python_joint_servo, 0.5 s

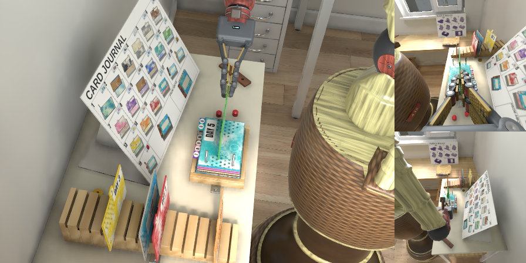R joints 19 13 43 103 46 74 18, 382 82 948, -26 83 -50, 95 30 -1, 2. Torso joints 220. Camera 99 953 1876, 24 -59 -77, -90 -43 5
arm.servo_j([0.335, 0.229, 0.746, 1.800, 0.807, 1.286, 0.308])
arm.gripper.move(0.002)
torso.move(0.220)

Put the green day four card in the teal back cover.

arm.servo_j([0.336, 0.230, 0.748, 1.799, 0.807, 1.281, 0.305])
arm.gripper.move(0.013)
